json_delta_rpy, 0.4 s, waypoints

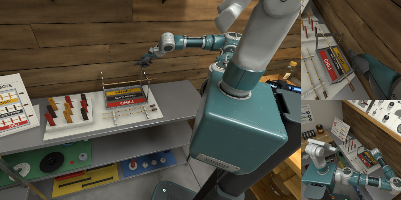R 433 -394 257, 0 8 -100, 94 -34 -3, 0, tips 61 97 79, 22 62 92, 5 63 97, -12 59 92, -30 54 80. Base. Camera 146 370 760, 23 -71 -67, -93 -37 7

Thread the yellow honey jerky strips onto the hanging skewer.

{"arm": {"position": {"x": -22.2, "y": -9.8, "z": 5.3}, "rotation": {"roll": -2.1, "pitch": 5.5, "yaw": 38.8}, "thumb": {"thumb_x": -6.1, "thumb_y": 2.0, "thumb_z": -1.4}, "index": {"index_x": 0.0, "index_y": -4.9, "index_z": -4.9}, "middle": {"middle_x": 0.0, "middle_y": -5.3, "middle_z": -6.1}, "ring": {"ring_x": 0.0, "ring_y": -3.9, "ring_z": -4.9}, "little": {"little_x": 0.0, "little_y": -2.0, "little_z": -2.0}}, "base": {"forward": 0.1, "left": 0.0, "turn_left": 0.0}}
